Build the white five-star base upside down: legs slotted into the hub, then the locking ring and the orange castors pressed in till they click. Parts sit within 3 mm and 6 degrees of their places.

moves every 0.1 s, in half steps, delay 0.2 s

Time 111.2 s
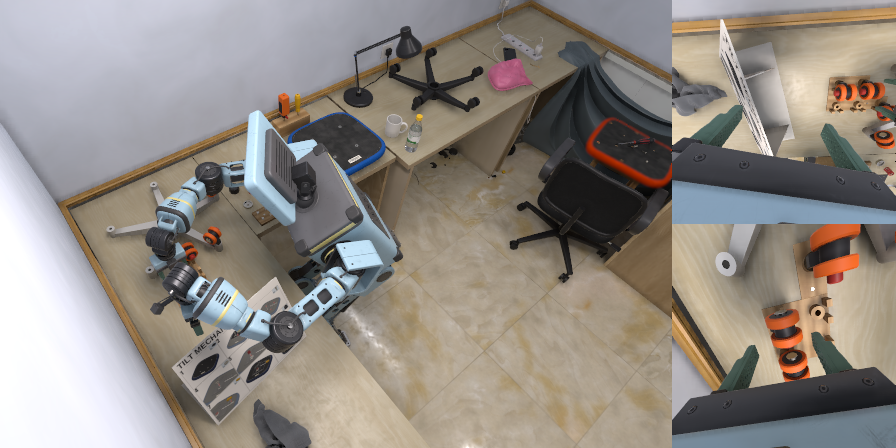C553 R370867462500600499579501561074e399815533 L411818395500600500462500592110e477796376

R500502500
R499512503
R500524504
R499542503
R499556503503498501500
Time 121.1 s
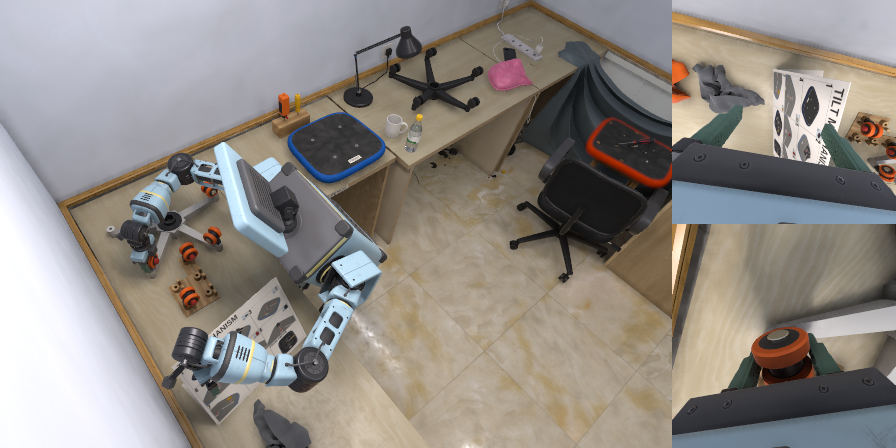C553 R340883480499600500511500599058e369823551 L426818351500600500439500579110e495796350

R500538500
R500542500
R500542500
R501540502
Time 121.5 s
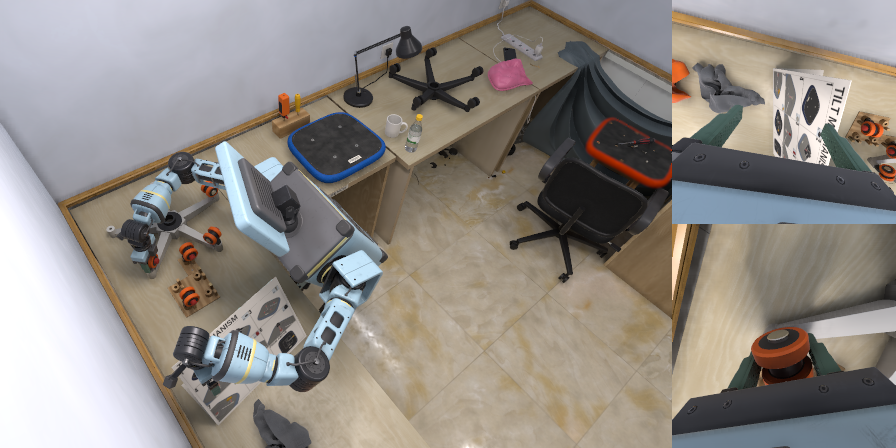C553 R340884480499600498511502599058e369822551 L426817351500600500439500579110e495796350

R501528502
R500516500
R500508500
R500500500502500499509
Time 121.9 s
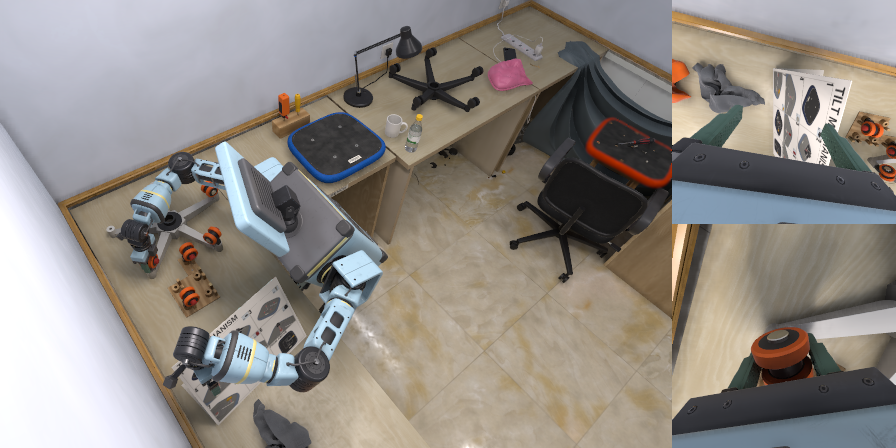C553 R340884480499600498511502599058e369822551 L426818351500600500439500579110e495796350

R500496500
R500494500
R500492500503500501500
hold
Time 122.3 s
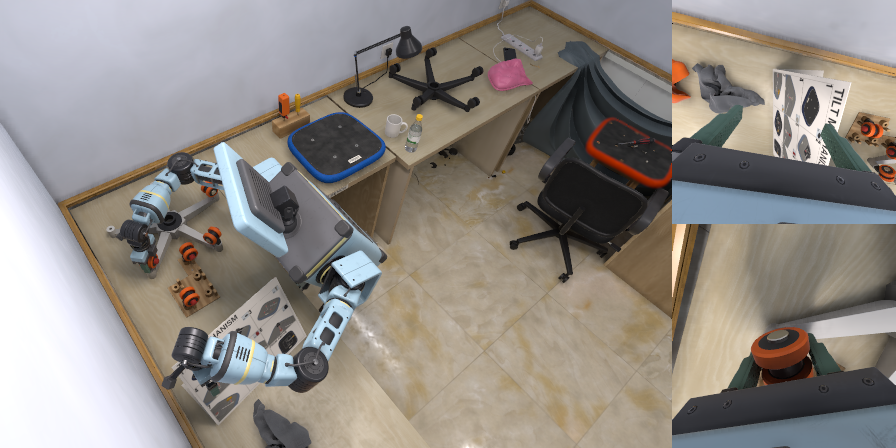C553 R340884480500600499511501599058e369822551 L426818351500600500439500579110e495796350

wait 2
R502498499
R502500499502500499516
hold
R501500502
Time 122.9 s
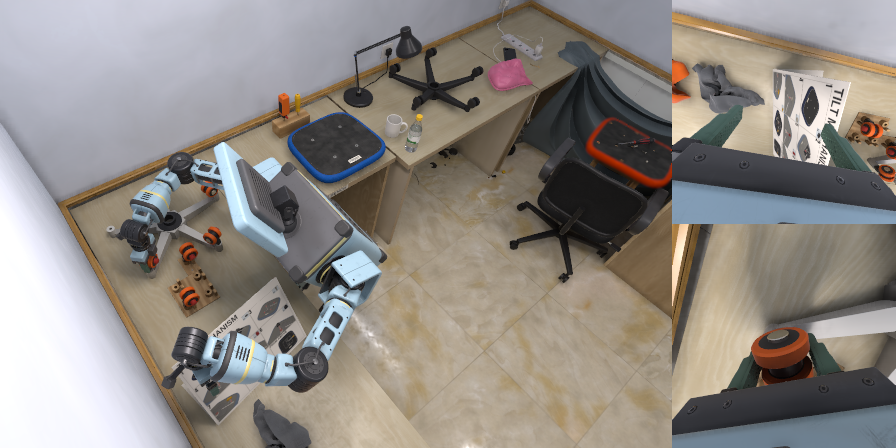C553 R340883480499600499511501599058e369822551 L426818351500600500439500579110e495796350

hold
R499500503
R500486500
R500470500
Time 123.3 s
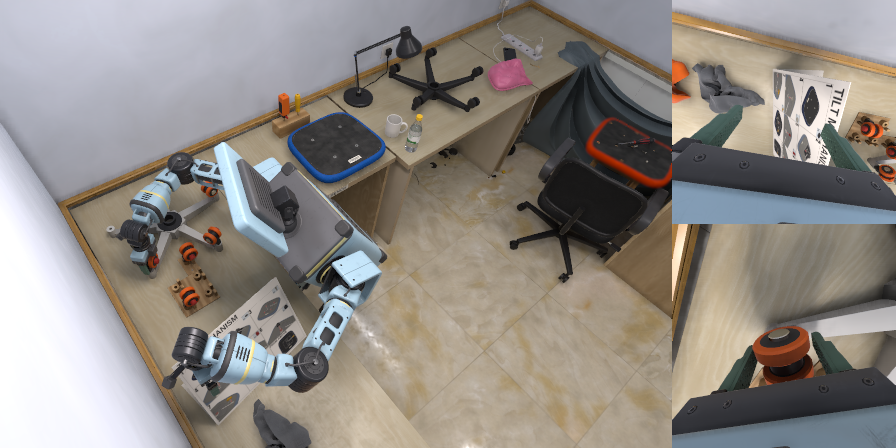C553 R340883480500600499511501599074e369822551 L426818351500600500439500579110e495796350

R500450500
R502436499
R508436493500490500500
R515448488500476500500
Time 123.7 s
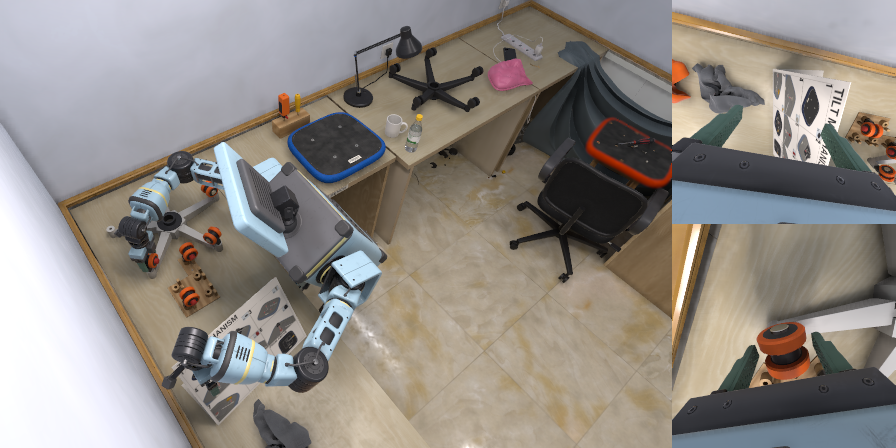C553 R340877480500600500511500599074e369820551 L426818351500600500439500579110e495796350

R529462476502456499500e495482481
R541476467502436499500e494486479
R549490460500424500500e492494475
R554498457500420500500e492500469
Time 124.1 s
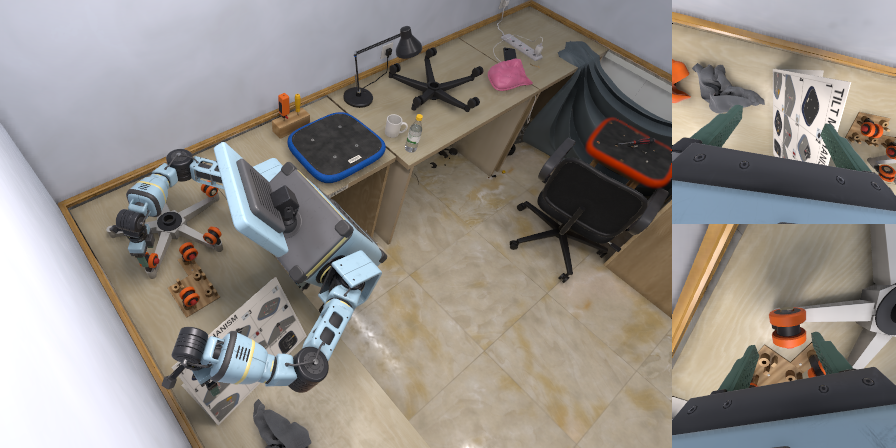C553 R344865477500600500492500600074e369816549 L426818351500600500439500579110e495795350

R554498456500420500500e493496464
R554500456500418500500
R554504457499418498500
R554502456499418498500
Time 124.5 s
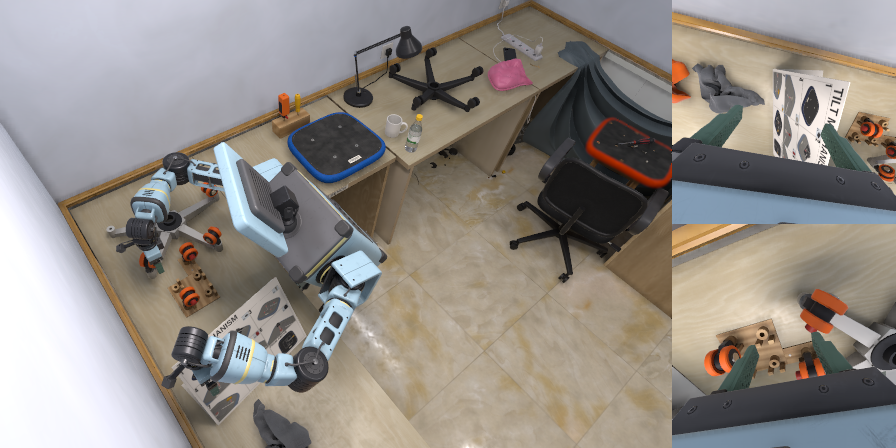C553 R355863467499600500437500578074e367815542 L426817351500600500439500579110e495795350

R552500456500418500500
R554500457500418500500
R554500457499420498500e497496454
R552502458499422498500e499494453
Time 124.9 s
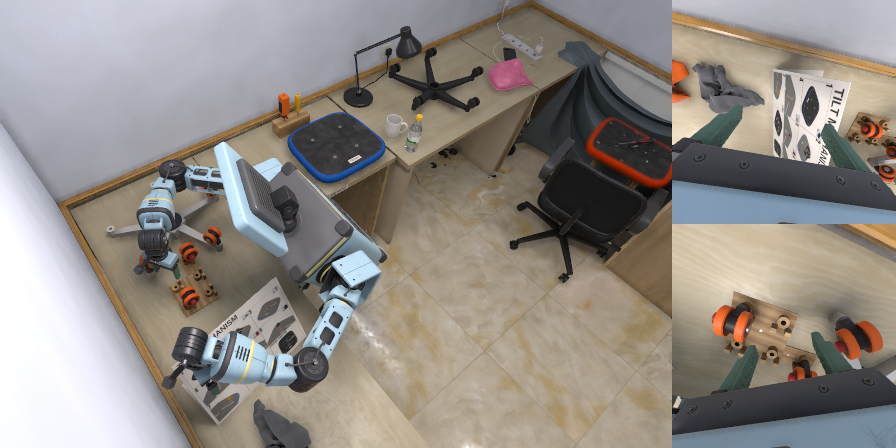C553 R367863457500600501403500526074e366815533 L426818351500600500439500579110e495796350

R546504463500428500500
R541506467499438498500
R532512472499450498500
R524518480500462500500
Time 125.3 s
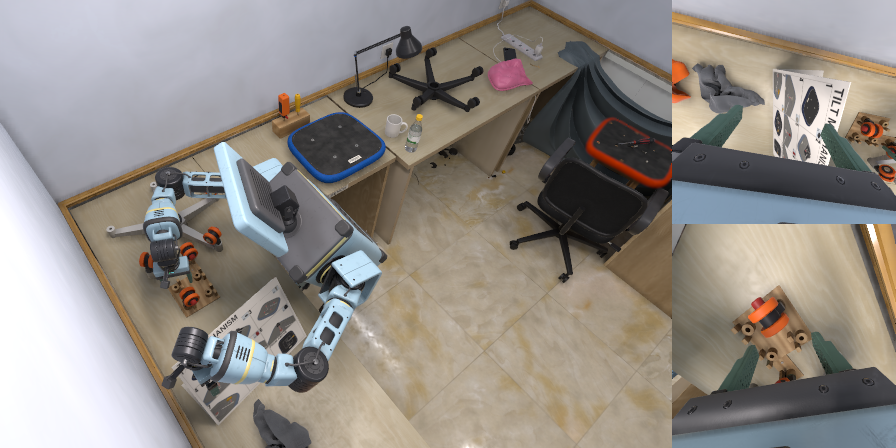C553 R378864448500600501406500467074e365815523 L426817351500600500439500579110e495795350

R515520488500476500500
R507518495499490498500
R502510499
R500502500500500500500
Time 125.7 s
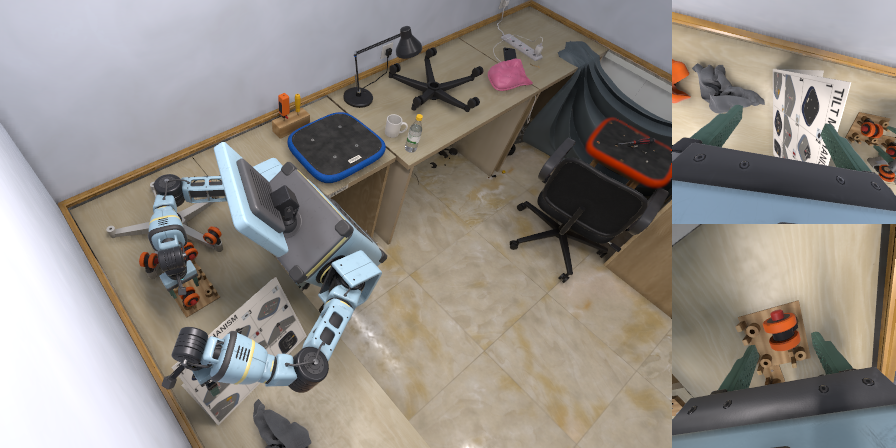C553 R384867443500600501420501440074e365817517 L426818351500600500439500579110e495796350

hold
R500500500
R500502500
R500512504498498501500
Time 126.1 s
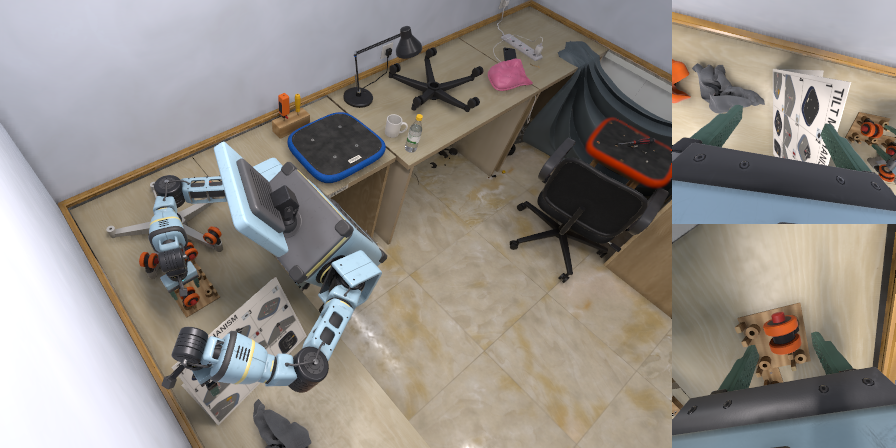C553 R384868443501600501421501439074e365818517 L426818351500600500439500579110e495796350

R499522509
R499538509498498501500
R500550504
R499556503
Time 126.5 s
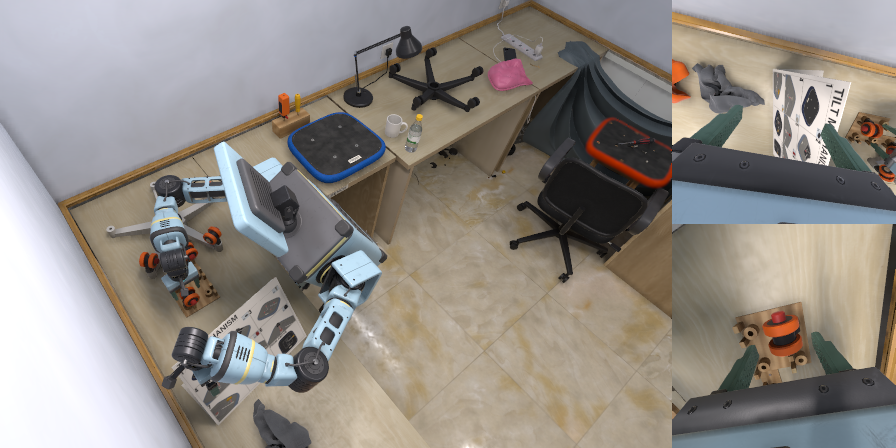C553 R384872444500600500421500438074e365819518 L426818351500600500439500579110e495796350

R500552500
R500544500e501514497
R500534500
R500522500
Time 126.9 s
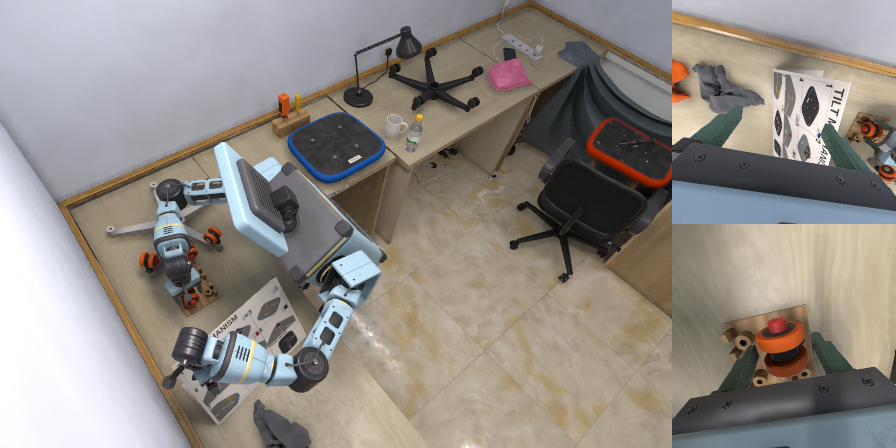C553 R384884445500600500422500438074e366825519 L426818351500600500439500579110e495796350

R500514500
R500506500
hold
R500500500500500500460
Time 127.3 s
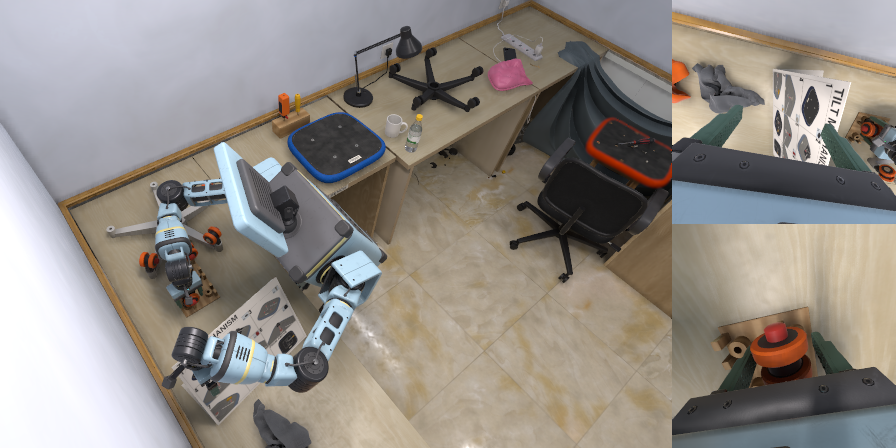C553 R384888445500600500422500438074e366827519 L426818351500600500439500579110e495796350

R500500500500500500460
R500500500500500500460
R500500500500500500490
R500500500500500500490
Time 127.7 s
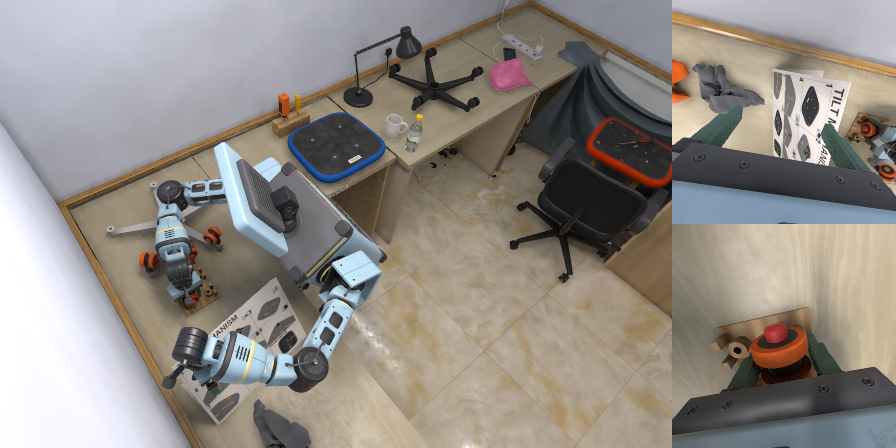C553 R384888445500600500422500438058e366827519 L426818351500600500439500579110e495796350

R500500500500500500490
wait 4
R500486500
R500466500
R499436503
R492412507
R476402520500504500500
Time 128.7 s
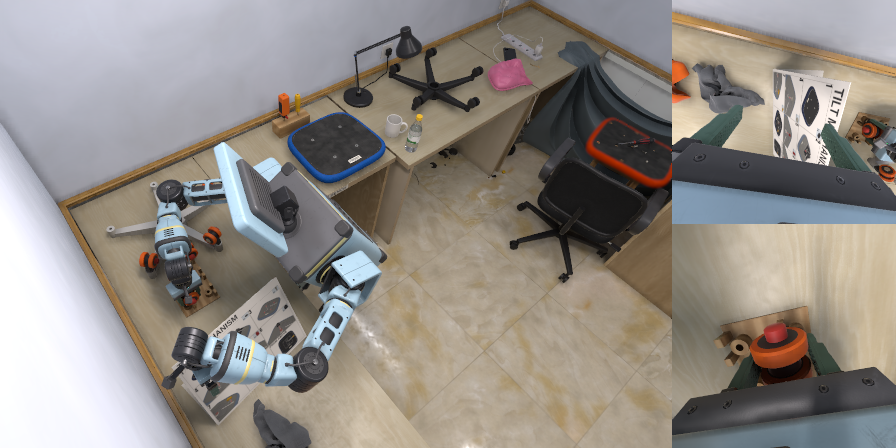C553 R384885445500600500422500438058e366826519 L426818351500600500439500579110e495796350

R459408538500506500500
R436432557500510500500e501464564
R416458571500512500500
R407482581500514500500
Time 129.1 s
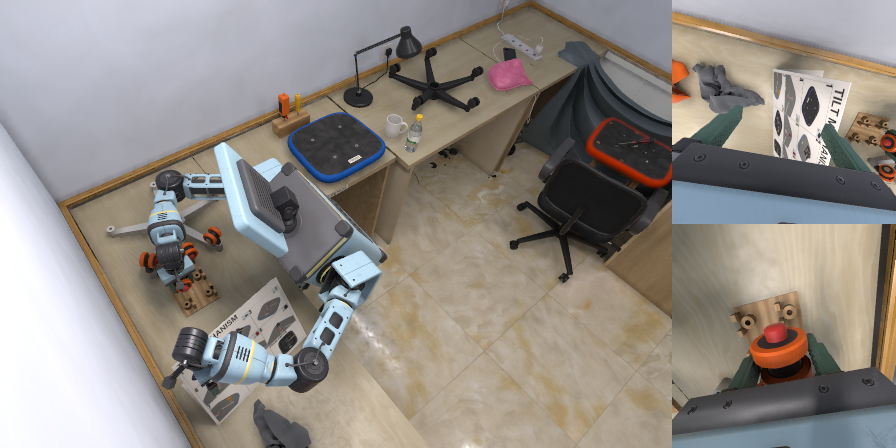C553 R379865450500600499420499440058e365817525 L426818351500600500439500579110e495796350

R402494585501516502500
R400500586501516502500
R402500585500514500500
R403500583500514500500e516496552
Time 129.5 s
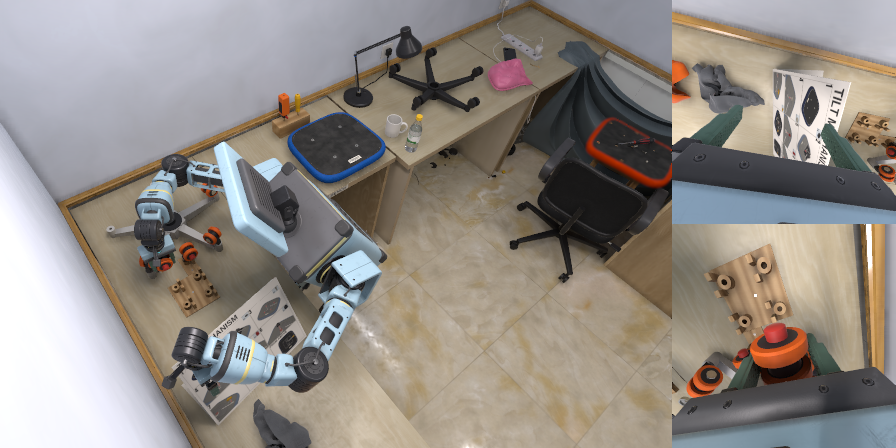C553 R359859467500600499414499449058e367815543 L426818351500600500439500579110e495796350

R402500583501514502500
R402498583501514502500
R402498585501514502500
R403500583501516502500
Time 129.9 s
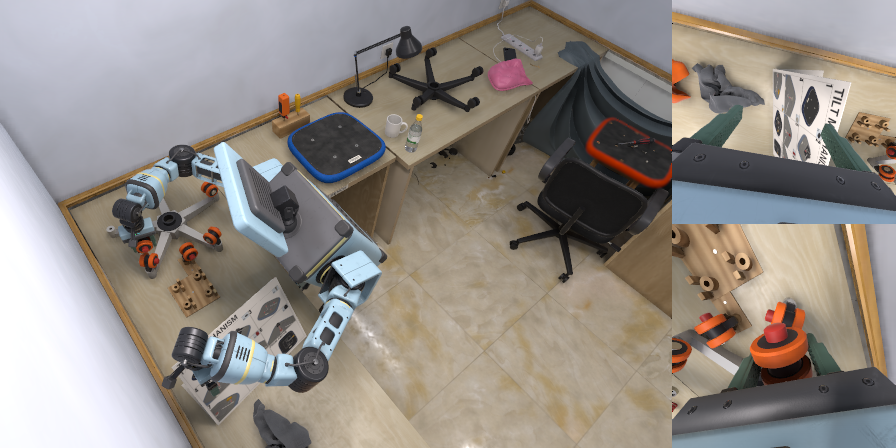C553 R338860486500600499409500458058e371815555 L426818351500600500439500579110e495796350

R402500583501516502500
R402502583501514502500
R405506580499514503500e492492479
R415518569499512503500
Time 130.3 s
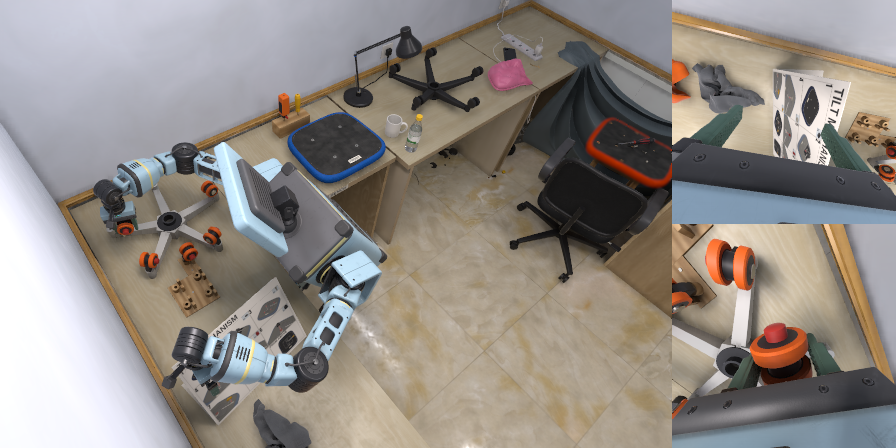C553 R316859506500600500405500469058e372815558 L426818351500600500439500579110e495796350

R428530558501510502500
R449544539501508502500
R469546521
R486538508501502502500
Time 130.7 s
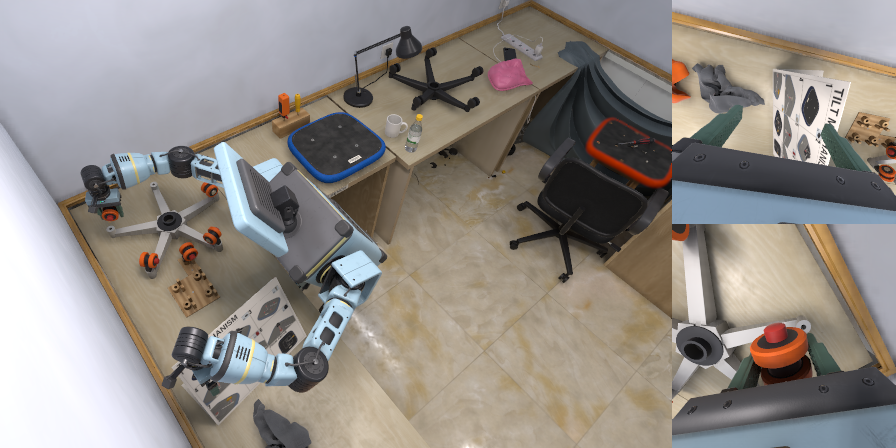C553 R298863522499600499402499478058e369815551 L426818351500600500439500579110e495796350

R496524500
R500510500
hold
hold
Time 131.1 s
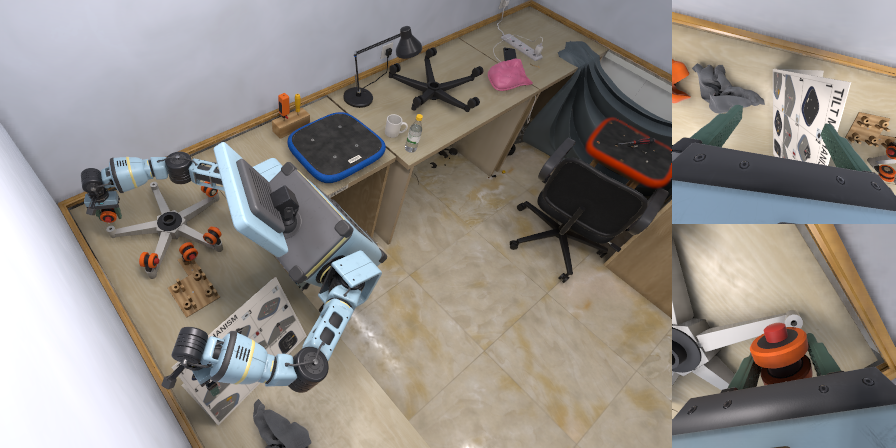C553 R294872526499600499402499481058e368818548 L426818351500600500439500579110e495796350

R500512494502500499500
R500524489
R500526489
R500518496
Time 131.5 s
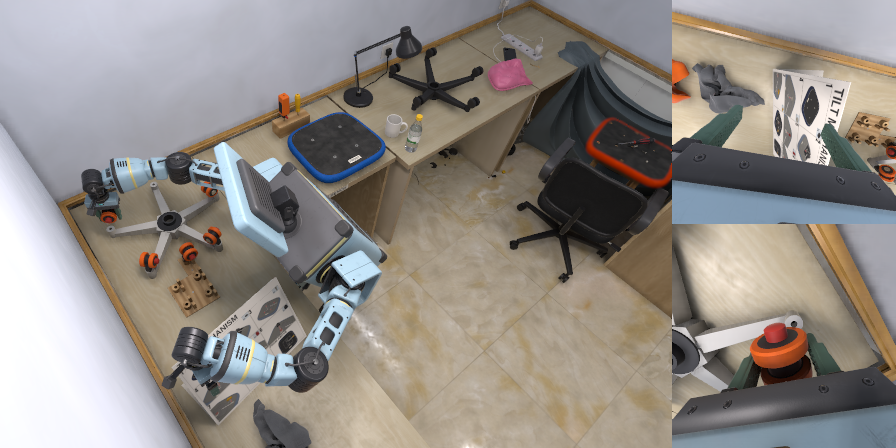C553 R294873525499600500402499481058e368819547 L426818351500600500439500579110e495796350

R499510498
R500506500
R500510500
R500512500
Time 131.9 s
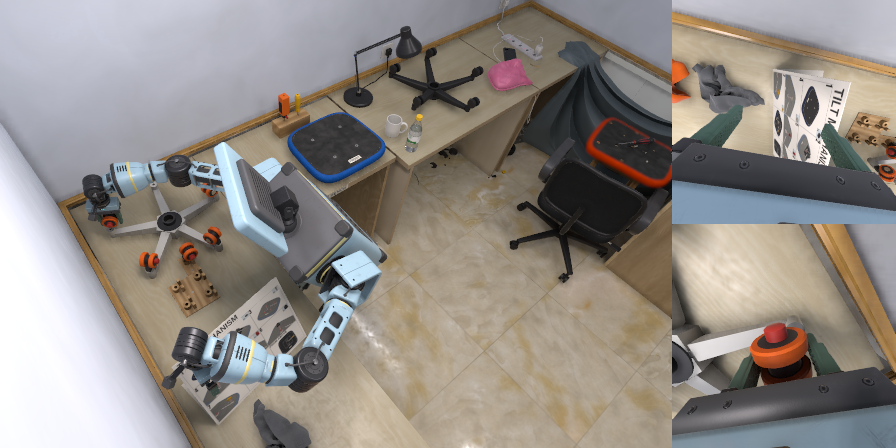C553 R294877524499600500402499481058e368821546 L426818351500600500439500579110e495796350

hold
hold
hold
hold
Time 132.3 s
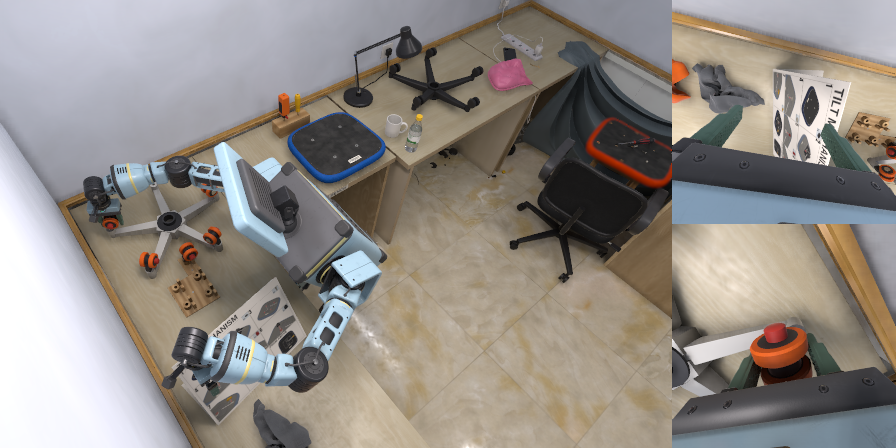C553 R294879524499600500402499481058e368822546 L426818351500600500439500579110e495796350

R501506502
R501512502
R500514500
R499514498
R500518500
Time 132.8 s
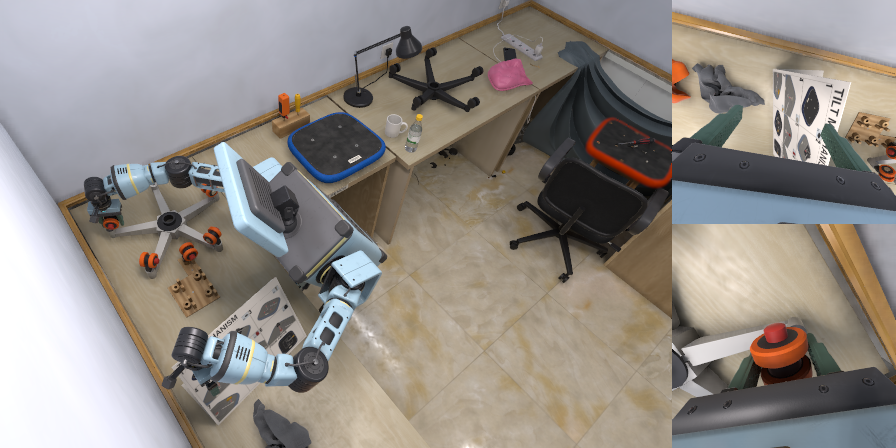C553 R294881524499600500402499481058e368822546 L426818351500600500439500579110e495796350

R500520500
R503524501
R501532502
R501536502
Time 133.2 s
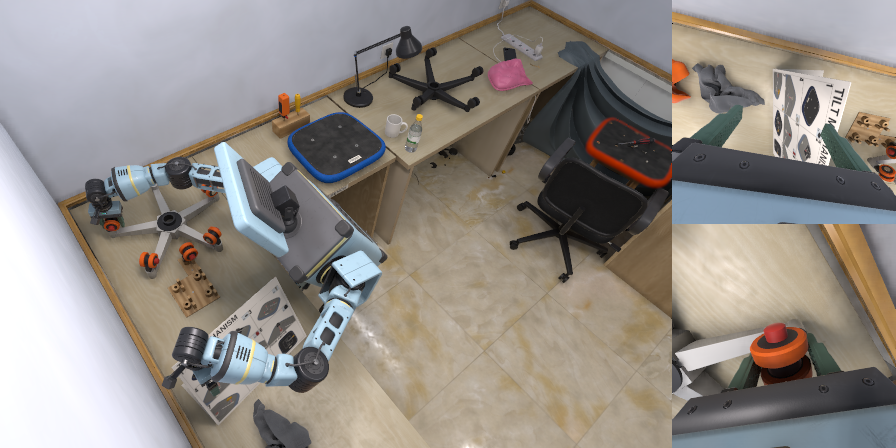C553 R294883524498600500402498481058e368823545 L426817351500600500439500579110e495796350

R501538502
R503540501
R503538501
R503526501
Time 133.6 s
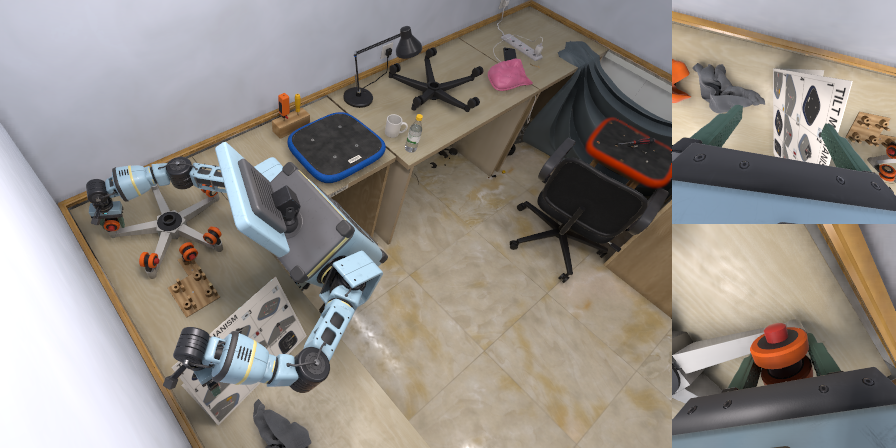C553 R293883524497600500402497481058e368824546 L427818351500600500439500579110e495796350

R503514501
R503504501
R503496501502498495509
R503492501
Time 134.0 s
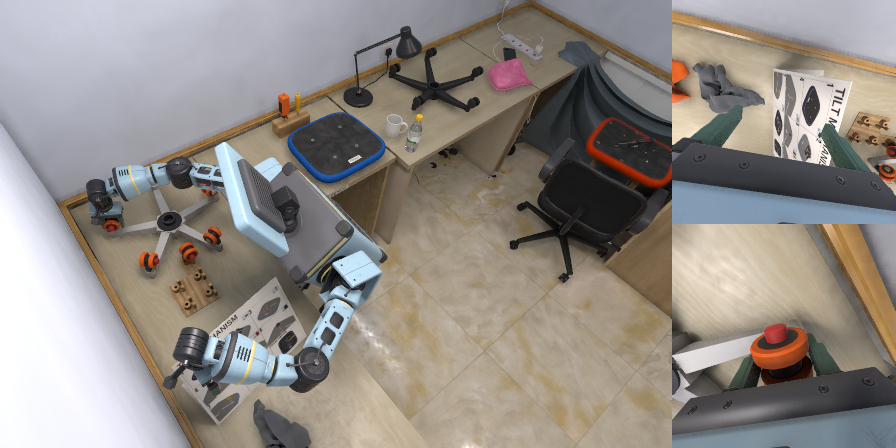C553 R293883524497600500402497481057e368823546 L426818351500600500439500579110e495796350

R502490499
hold
hold
hold
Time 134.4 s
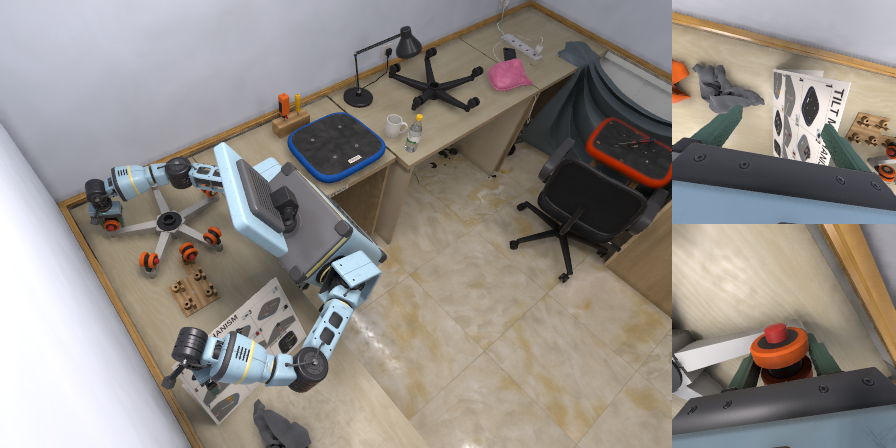C553 R293883524498600500402498481058e368823546 L426818351500600500439500579110e495796350

R503498501
R503500501501500497516
hold
hold
hold
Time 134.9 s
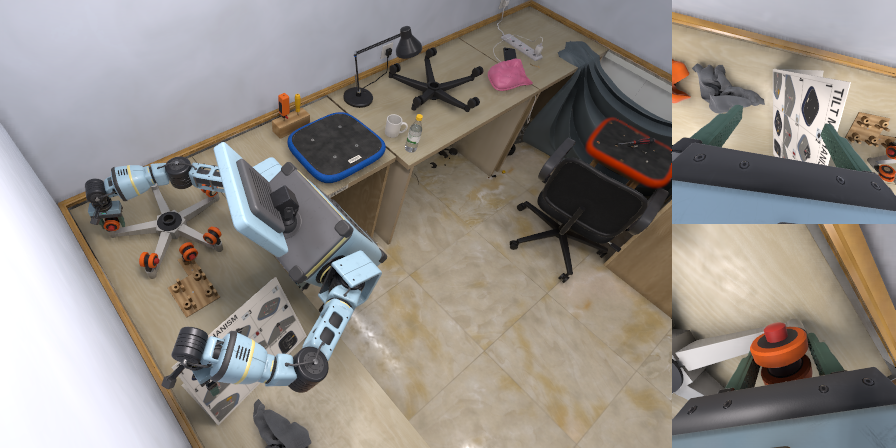C553 R294883524498600500402499481070e368823546 L426818351500600500439500579110e495796350

R500498500
R500484500
R500466500
R500446500
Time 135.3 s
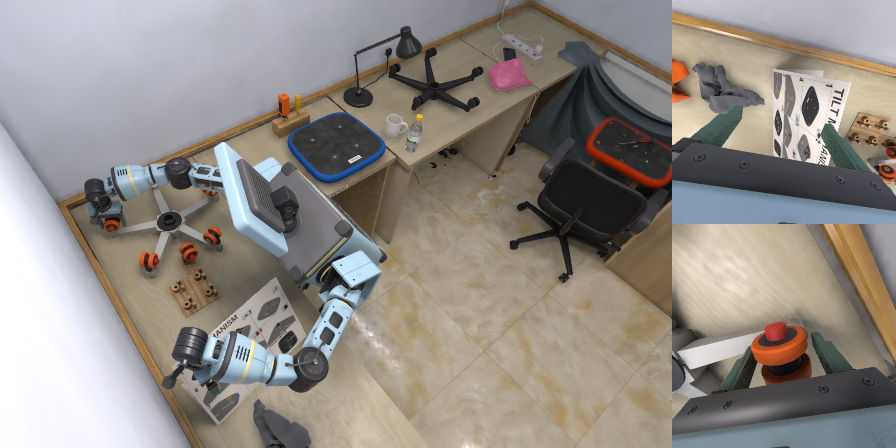C553 R294882524499600501402499481074e368823545 L426818351500600500439500579110e495796350

R504432499
R521436494500496500500
R544452485500492500500
R564472477499488498500
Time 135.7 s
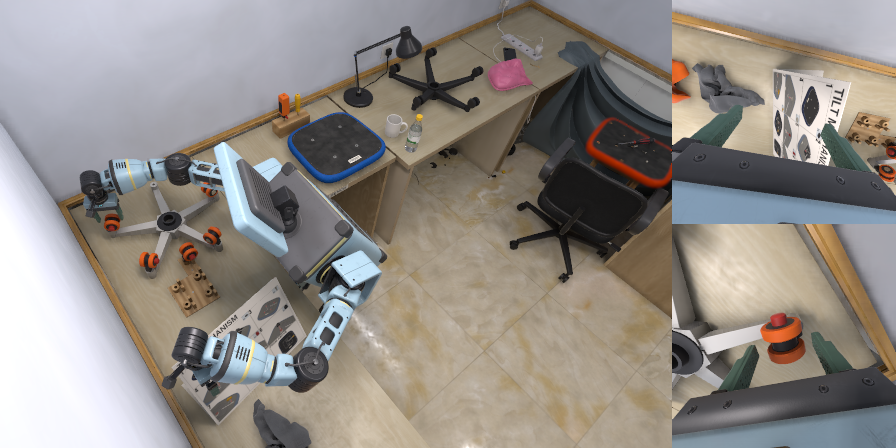C553 R294869523499600501402499480074e368818546 L426818351500600500439500579110e495796350

R581486471499486498500
R595496467499486498500
R608502462499484498500e530500559
R618506456499480498500e525496548
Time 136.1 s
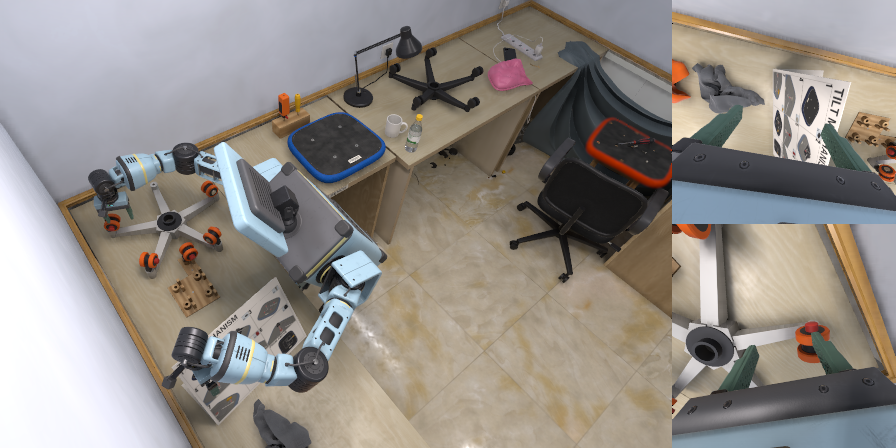C553 R310864518499600501404499471074e372817559 L426818351500600500439500579110e495796350

R624508454499478498500
R628510454500478496500
R628508454500480496500
R624508456499480498500
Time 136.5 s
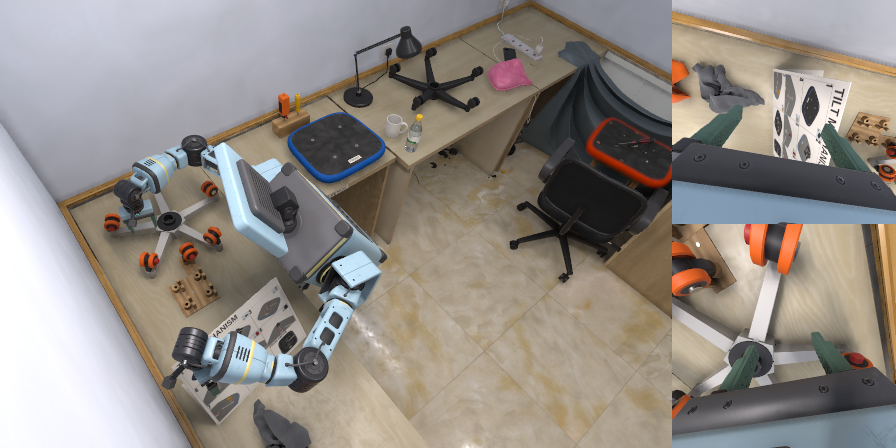C553 R336865508499600500410499457074e378817570 L426818351500600500439500579110e495796350

R613508460499482498500
R600508463499484496500
R582506468499486496500
R562504476499490498500
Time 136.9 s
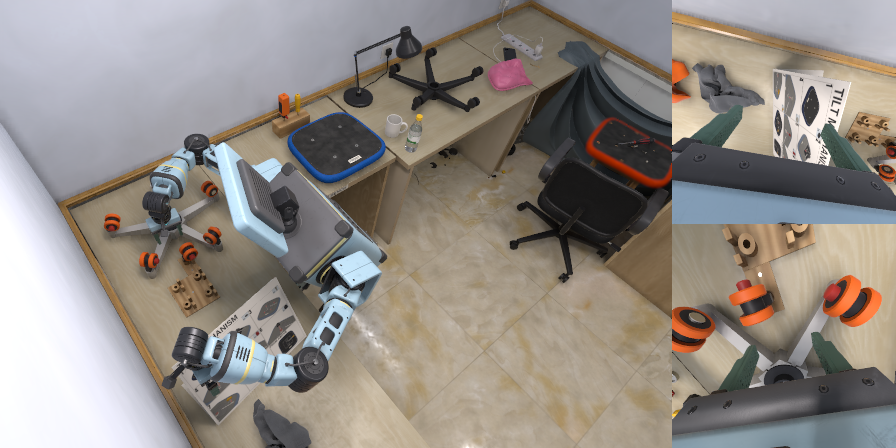C553 R361866499500600500417500445074e380817573 L426818351500600500439500579110e495796350

R541504484499494498500e493492488
R522502491499496498500e496494491
R509500496
hold
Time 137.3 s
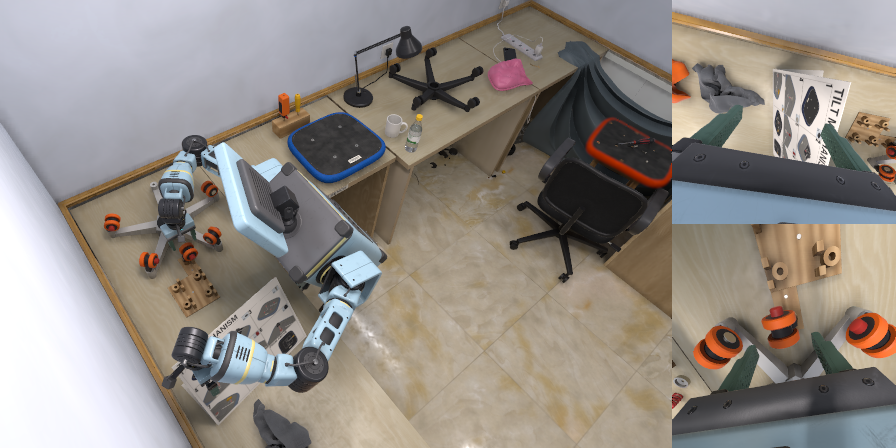C553 R373867494501600500421500439074e379817570 L426818351500600500439500579110e495796350

hold
hold
R501512502
R501526502500498500500
R501544502501498502500
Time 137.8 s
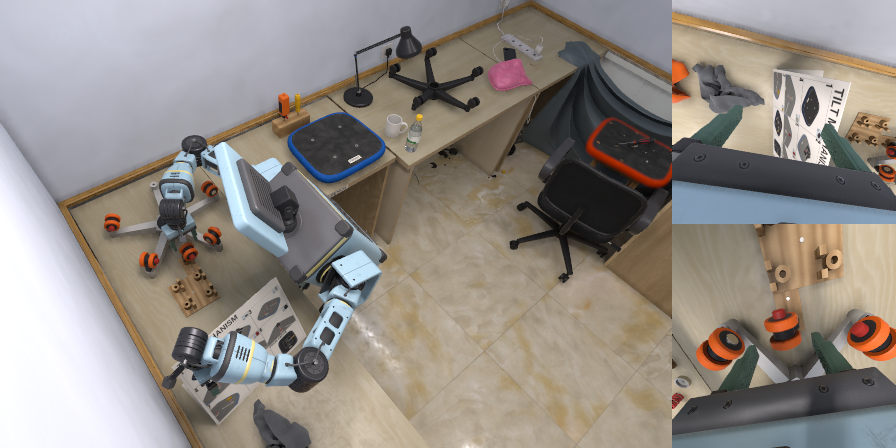C553 R374867494501600500421501439074e379817570 L426818351500600500439500579110e495796350

R501556502
R500558500
R500554500
R500544500
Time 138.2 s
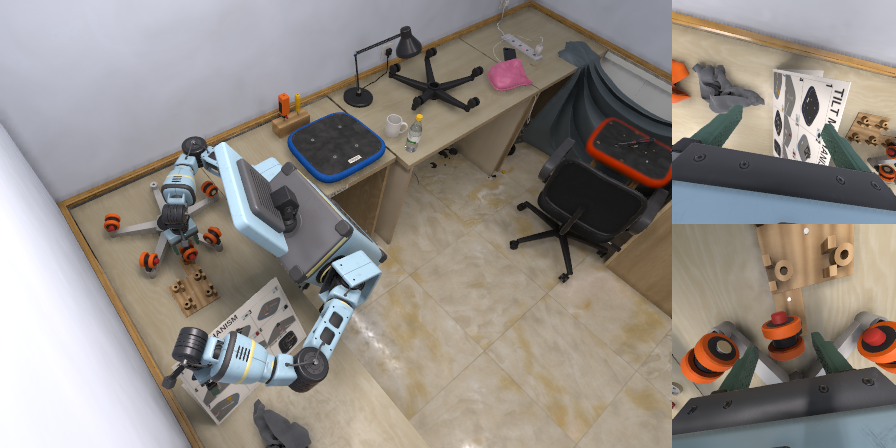C553 R374876494500600500422500438074e379820571 L426818351500600500439500579110e495796350

R500536500
R500524500
R500512500
R500506500
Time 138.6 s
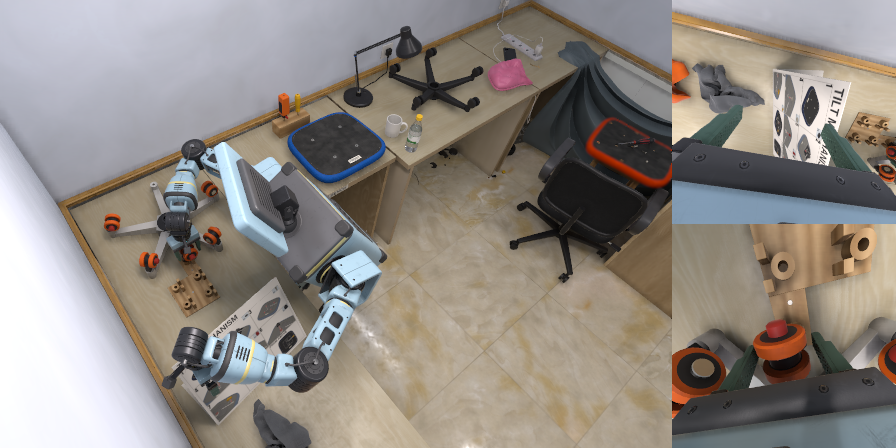C553 R374887494500600500422500438074e379823570 L426818351500600500439500579110e495796350

hold
hold
R500500500500500500460
R500500500500500500460
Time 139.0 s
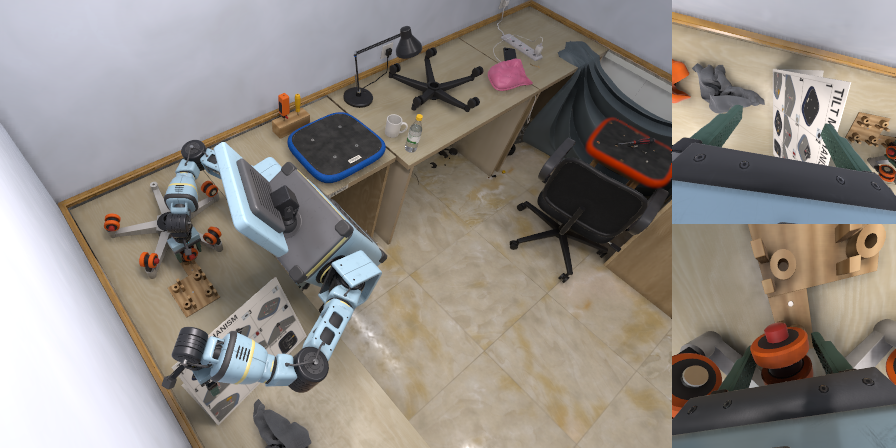C553 R374888494500600500422500438074e379823570 L426818351500600500439500579110e495796350

R500500500500500500460
R500500500500500500460
R500500500500500500490
R500500500500500500490
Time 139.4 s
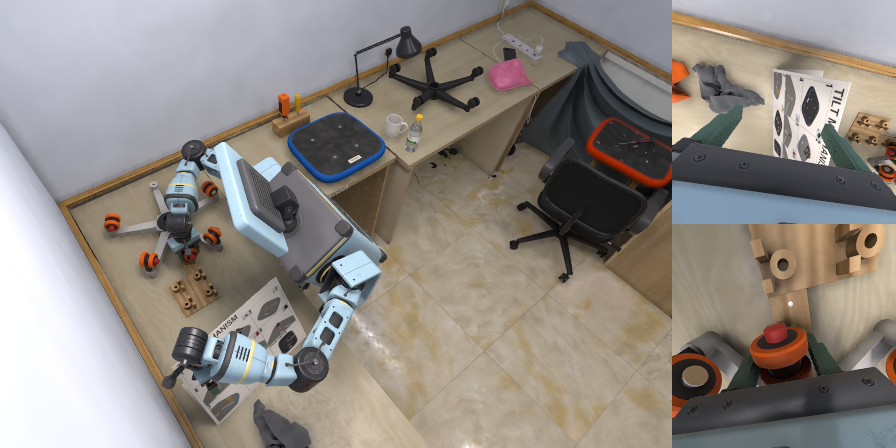C553 R374888494500600500422500438058e379823570 L426818351500600500439500579110e495796350

R500500500500500500490
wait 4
R500484500
R500466500
R498442505500502500500
R494424513500508500500
R480426536500520500500
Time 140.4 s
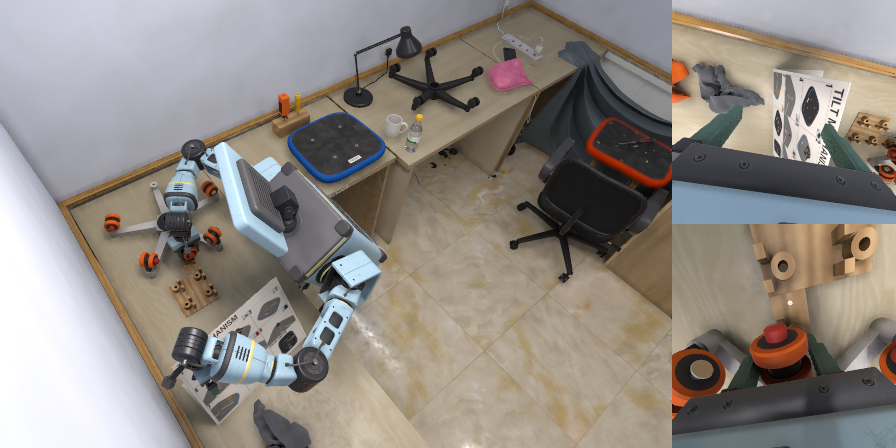C553 R374885494500600500422500438058e379822570 L426818351500600500439500579110e495796350

R462442562500534500500
R446464588500550500500
R436484606502560499500
R434496612502564499500
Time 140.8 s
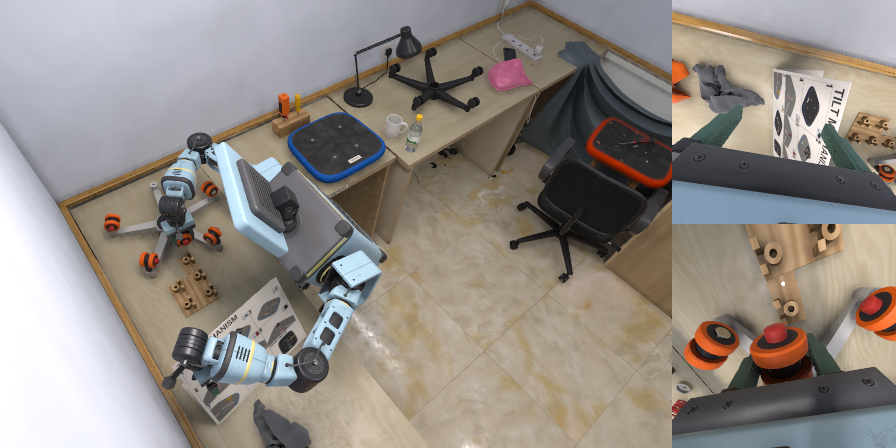C553 R370870502500600500413500451058e384818578 L426818351500600500439500579110e495796350

R434500612501564502500e553498548
R432500612501564502500e548502539
R432498612501564502500e537500529
R432498612501564502500e525500520
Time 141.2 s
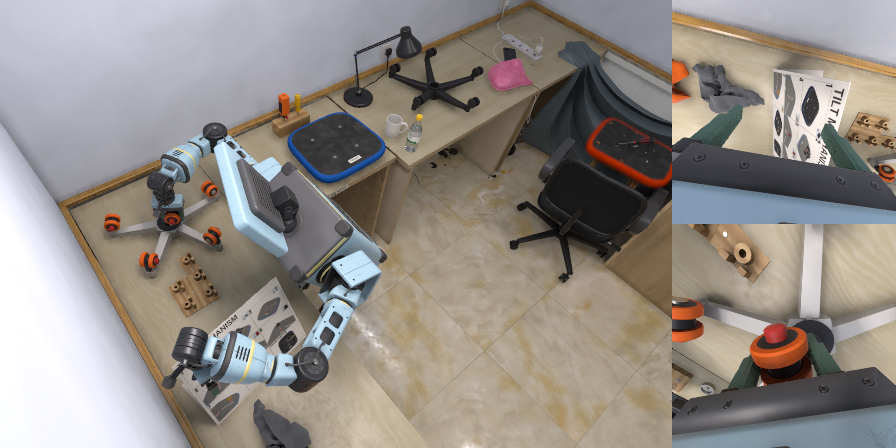C553 R356868526501600500400501496058e397816590 L426818351500600500439500579110e495796350

R432500612503564501500
R432502612503562501500
R435502609501562502500
R438500599501558502500
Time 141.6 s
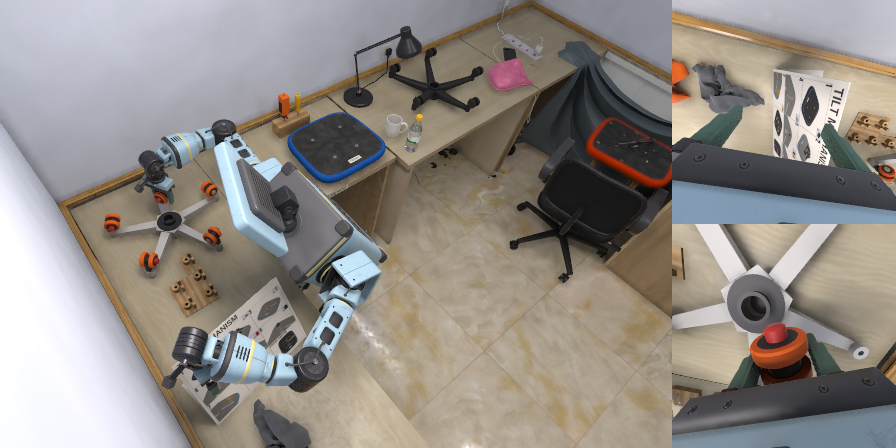C553 R341868552500600500411500545058e404817595 L426817351500600500439500579110e495796350

R444504588503550501500
R456508569503540501500
R466512550501530502500
R477514530501518502500
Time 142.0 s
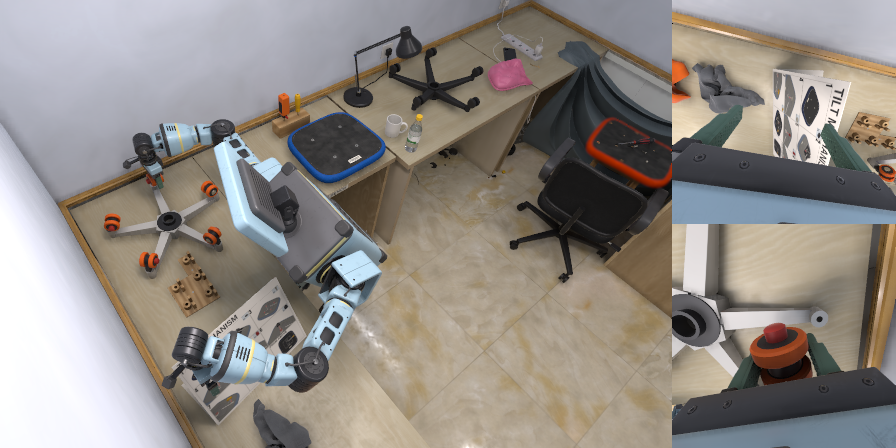C553 R328869575500600500438500579058e402816594 L426818351500600500439500579110e495796350

R489514515501508502500
hold
R500502500
R499500498500500500500
